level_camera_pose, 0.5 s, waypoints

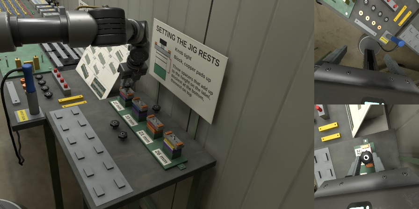R -72 568 1042, -22 91 35, 85 0 53, 35. L -630 334 1094, 0 100 0, 79 0 -61, 110. Base. Camera 683, 5 53 84, 100 -10 0
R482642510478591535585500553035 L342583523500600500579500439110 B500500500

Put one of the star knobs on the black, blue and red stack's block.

R482644511478591535585500553023
